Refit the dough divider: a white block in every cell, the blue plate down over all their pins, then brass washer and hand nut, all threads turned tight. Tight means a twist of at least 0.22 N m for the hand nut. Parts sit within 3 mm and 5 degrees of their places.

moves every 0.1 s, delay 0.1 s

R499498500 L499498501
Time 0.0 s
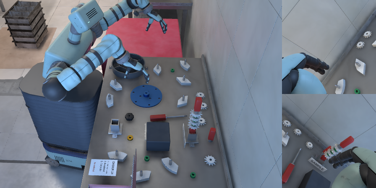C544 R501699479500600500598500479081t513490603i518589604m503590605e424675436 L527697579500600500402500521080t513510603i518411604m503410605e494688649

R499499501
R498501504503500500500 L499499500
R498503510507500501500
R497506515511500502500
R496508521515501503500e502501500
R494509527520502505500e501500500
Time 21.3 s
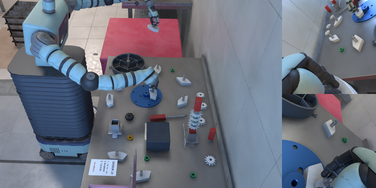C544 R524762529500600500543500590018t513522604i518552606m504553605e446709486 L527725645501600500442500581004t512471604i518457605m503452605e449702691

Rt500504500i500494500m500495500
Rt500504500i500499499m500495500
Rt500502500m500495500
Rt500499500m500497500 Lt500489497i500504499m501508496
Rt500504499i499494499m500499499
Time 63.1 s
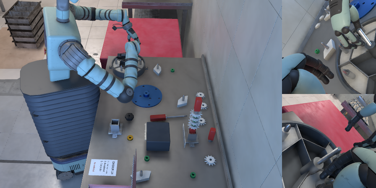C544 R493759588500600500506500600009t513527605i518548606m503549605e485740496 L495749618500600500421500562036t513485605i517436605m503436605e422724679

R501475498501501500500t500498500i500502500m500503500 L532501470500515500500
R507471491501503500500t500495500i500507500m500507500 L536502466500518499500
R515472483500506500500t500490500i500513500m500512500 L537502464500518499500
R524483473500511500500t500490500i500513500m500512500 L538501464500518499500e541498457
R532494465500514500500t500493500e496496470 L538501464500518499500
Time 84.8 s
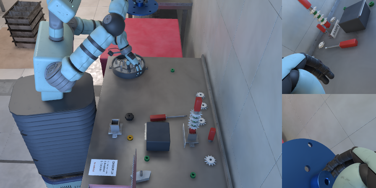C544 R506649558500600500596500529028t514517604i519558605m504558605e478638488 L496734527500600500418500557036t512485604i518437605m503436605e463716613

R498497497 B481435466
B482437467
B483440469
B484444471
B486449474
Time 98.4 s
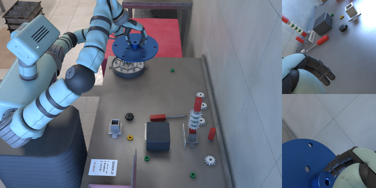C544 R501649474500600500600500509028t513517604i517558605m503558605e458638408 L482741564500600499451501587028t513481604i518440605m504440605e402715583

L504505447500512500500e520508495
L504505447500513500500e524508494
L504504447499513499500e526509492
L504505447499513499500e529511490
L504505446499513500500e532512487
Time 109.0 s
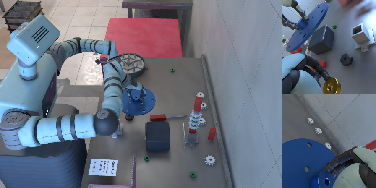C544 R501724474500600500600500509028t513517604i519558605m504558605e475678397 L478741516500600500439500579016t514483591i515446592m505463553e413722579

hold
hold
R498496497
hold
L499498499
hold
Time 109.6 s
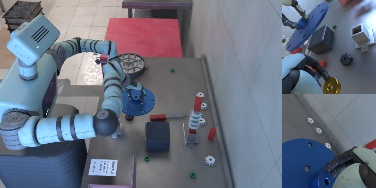C544 R501724474500600500600500509028t514517604i519558605m504558605e475677396 L478742516500600500439500579016t514483591i515446592m505463553e413722579

R499497499
hold
B500502500
B499508500
B497517500
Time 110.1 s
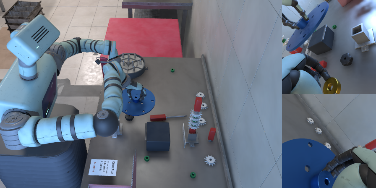C544 R501724474500600500600500509028t514517604i519558605m504558605e475677396 L479741516500600501439500579016t514483591i515446592m505463553e413722579

B495526500
B494533500
B494540500
B493547500
B491553500
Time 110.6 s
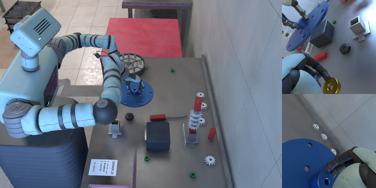C544 R499724489500600500600500509028t514517604i519558605m504558605e473677412 L476741531500600501439500579016t514483591i515446592m505463553e411722595

B490558500
B490562501
B489565501
B489566500
B489568500
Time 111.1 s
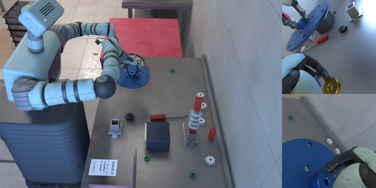C544 R495724523500600500600500510028t514517604i519558605m504558605e470677445 L473742564500600500439500579016t514483591i515446592m505463553e407722628

B489568501
B489566500
L498498499500500500500 B490564500
B490561500
L499498498 B490556501
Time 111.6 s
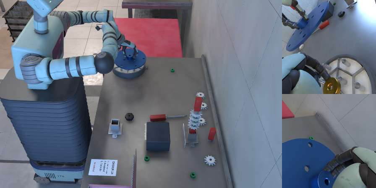C544 R491724560500600500600500510028t514517604i519558605m504558605e465677482 L468742602500600500439500579016t514483591i515446592m505463553e403722665

B491551500
B493545500
B494539500
B495531500
B496523500
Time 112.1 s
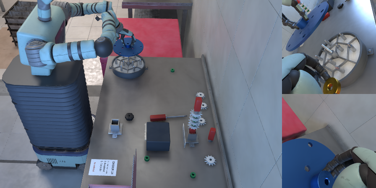C544 R487724588500600500600500510028t514517604i519558605m504557605e462678509 L465742630500600500439500579016t514483591i515446592m505463553e400722693

B498515500
B499507500
hold
hold
hold
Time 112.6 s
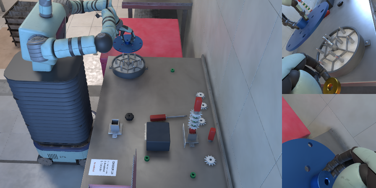C544 R487724595500600500600500510028t514517604i519558605m504557605e461678517 L464742637500600500439500579016t514483591i515446592m505463553e399722700

Lt499498498m500500499
hold
hold
hold
hold
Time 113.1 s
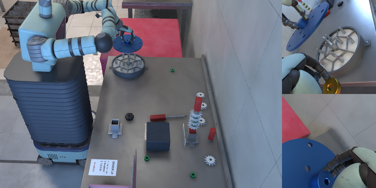C544 R487724595500600500600500510028t514517604i519558605m504557605e461677517 L464742637500600500439500579016t513483591i515446592m505463553e399722700

R498504496
R498513494
R498522495501500500500
R498528497
R498524498
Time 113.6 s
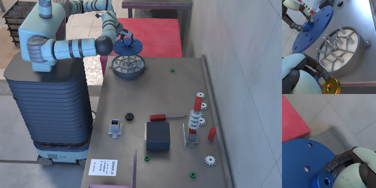C544 R486731593500600500600500510028t514517604i519558605m504557605e461682515 L464742637500600500439500579016t513483591i515446592m505463552e399722700

R499515499
R499506499
hold
R498497499
hold
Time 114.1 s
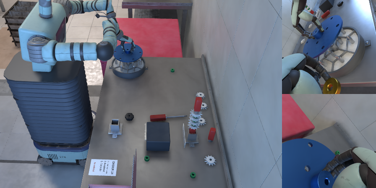C544 R487739593500600500600500510028t514517604i519558605m504557605e462687515 L464742637500600500439500579016t513483591i515446592m505463552e399722700

Rt501526492i498482494m500491497
R499500499498499499500
R499504498497499499500
R499507498498499499500
R499509499
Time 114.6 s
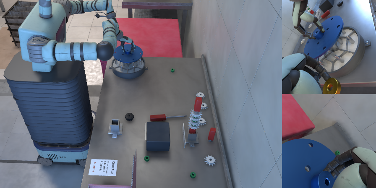C544 R487741593501600498599499511028t513517604i518558605m503557605e462688516 L464742637500600500439500579016t513483591i515446592m505463552e399722700

R498510499500500500500
R498511499
R499511499
R498510498
R498509499
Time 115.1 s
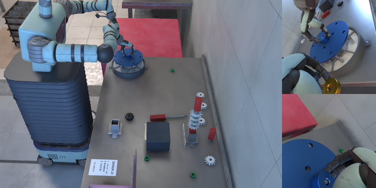C544 R487748593501600497599499511028t514517604i518558605m503557605e461693517 L464742637500600500439500579016t513483591i515446592m505463552e399722700

R498509499
R499508498
R499505498
R498501499
hold
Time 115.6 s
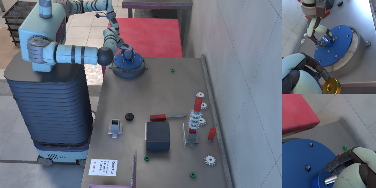C544 R487754593501600497599499511028t513517604i518558605m503557605e461697517 L464742637500600500439500579016t513483591i515446592m505463552e399722700

hold
R499498499t500520495i499486496m501493498
R500498499t500507499i500495499m500498499
Rt500499500i500501500m500501500
R498497498t500499500i500502500
R498493498t500499500i500502500m500502500
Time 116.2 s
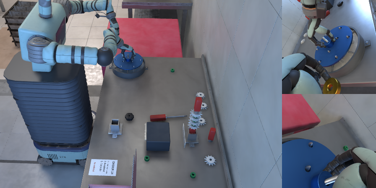C544 R487754593501600497599499511031t513515605i518559605m503559605e461697517 L464742637500600500439500579016t513483591i515446592m505463552e399722700

R499487499t500498500i500502500m500502500
R499480499t500495500i500505500m500506500
R498477496t500491500i500510500m500511500 L499498498
R499487480500503500500t500487500i500514500m500515500 L503499491500503500500
R501499462500507500500t499489500i500513500m500514500 L508499482500507500500
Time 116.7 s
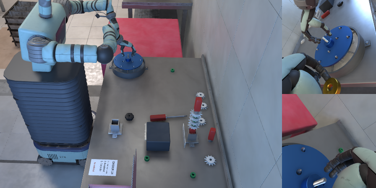C544 R486746591501600497599499510046t513509605i518567606m503567606e461692516 L464742636500600500440500580016t513483591i515446592m505463552e399722700

R502505451500508500500 L513500471500512500500
R502506447500509500500 L517501462500516500500e544511479
R501506446500509501500 L519502457500517499500e548514472
R500505446500509501500 L520502456500518499500e547512468
R500505447500509500500 L520502456499518500500e545509464
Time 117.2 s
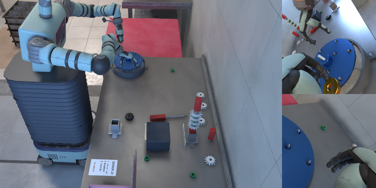C544 R488750564500600498600500495066t512500605i518578606m503578606e459692495 L473744617500600501463500593016t513483591i515446592m505463552e419725691

R501506447500509500500 L520501457499518500500e541507462
R501506447500509500500 L519501458500518499500e537505461
R501505447500509500500 L517501461500516499500e532503462
R501505447500509500500 L513501470499512499500
R501506447500509500500 L508500481499508499500
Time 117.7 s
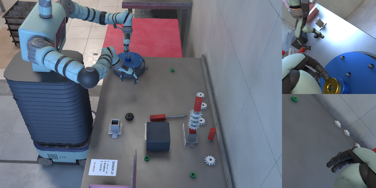C544 R489754534500600499597500477066t512500605i518578606m503578606e449691472 L484745595500600500495500600016t513483591i515446592m505463552e441728671

R501505448500509500500 L503499491
R501505449500509500500
R501505448500509500500
R501505448500509500500
R501505451500508500500e478492484
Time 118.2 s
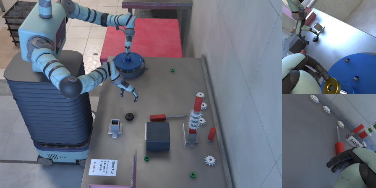C544 R490758505500600500592500461066t512500605i518578606m503578606e433689454 L486746591500600500500500600016t513483591i515446592m505463552e444728666

R501505455500508500500
R501503465500506500500
R500501477499504500500
R499500489
hold
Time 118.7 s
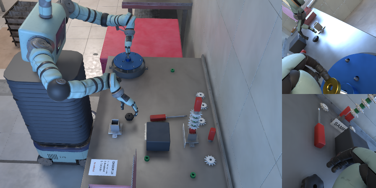C544 R491760485500600500587500451066t512500605i518578606m503578606e423686447 L486746591501600500500500600016t513483591i515446592m505463552e444728666

R499498501
hold
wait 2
R499498502 L499498501
R500498503 L499498502
hold
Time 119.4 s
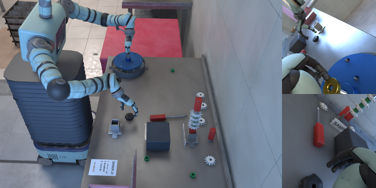C544 R491760485500600500587500451066t512500605i518578606m503578606e423686447 L486746592501600500499500600016t513483591i515446592m505463552e444728666

R499499501
hold
hold
R499507500501499500500t500503500i500497500m501496500 L500503500500499501500
R500515499501498499500t500504500i500496500m501495500 L500507500
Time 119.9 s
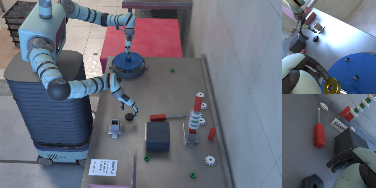C544 R491761486500600500587500451066t512500605i518578606m503578606e423686447 L486746592500600500499500600016t513483591i515446592m505463552e444728666

R500517499 L499509500499499500500
R499515500t500504500i500496500m500495500 L499509500
R498511501t500504500i500496500m500495500 L499509501
R499506501i500496500m500495500 L499508501t501497499
R499503501t500504500i500496500m500495500 L499507500
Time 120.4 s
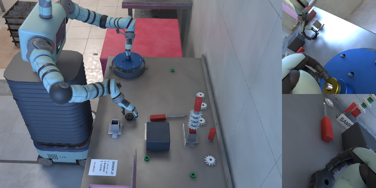C544 R491770485500600501588500453054t512505605i517572606m504571606e424691448 L486752592500600499498501600016t513483591i515446592m505463552e442732666

Rt500504500i500496500m500495500 L499505500
Rt500504500i500496500m500495500 L499502501
Rt500504500i500495500m500494500
Rt500504500i500495500m500494500
Rt500499500i500495500m500499500
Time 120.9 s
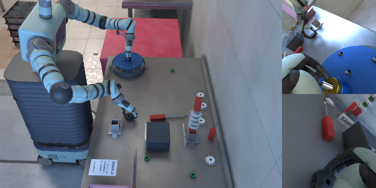C544 R491770485501600501588500453043t513510605i517566606m504564606e424692448 L486754592500600499498501600016t514483591i515446592m505463552e441733665

Ri500494500 Lt500498499i501506497
Ri500499500m500498499 L499499500t500499499i500502499
Rt500506499i500498499m500497499 Lt500501500i500499500
Rt501511499i500496499m500495499 Lt500502500i500499500
R499496500t501513499i500494499 L499497501t500503500i500498500
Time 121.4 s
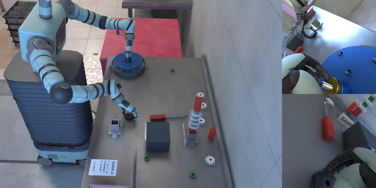C544 R491770485501600501588500453041t512509604i518563605m504563605e424692448 L486754591500600499498501600017t514484591i515445592m505463552e441733665

R499487501500499500500i500493499m500495499 L499493501t500503500i500498500
R499479505500497500500t501512499i500492499m500494499 L499488501t499505500i499493500m500500502
R499477513500491500500 L499481501t497506500i498489499m500500505
R498478523500485500500 L498476503500499500500t498503499e506489502
R498483528500482500500 L491481518500493500500t500499499i499495499m500500505e493493516
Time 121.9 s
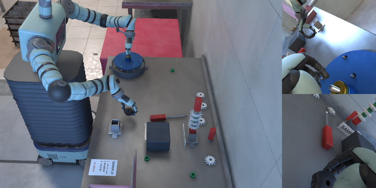C544 R491762489500600501592500462039t513510605i518562606m504562606e423689447 L486748592500600499498501600028t512490591i514436592m505463555e443730666

R498487529500482500500 L484488535500487500500m500500505e478496533
R497488530500481500500 L479491545500484500500e468495541
R497488530500481500500 L478491549500483500500m500501503e462492542
R498488529500481500500 L477491550500483501500e458489540
R498489528500481500500 L477491549501482501500e455486537
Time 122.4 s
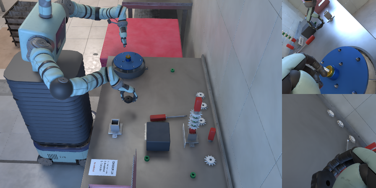C544 R490756506500600500600500497039t513510605i518562606m504562606e425686449 L477742613501600499471501596027t513488590i513434591m505463561e430726684

R498489528501481500500 L478491548501482501500e452484533
R498489529501481500500 L478491548500482501500e449484528
R498489529500481500500 L478493549500482500500e447488521
R498489528500482500500 L478498548501483500500e447494514
R498489528501482500500 L481511540501485501500e452506504
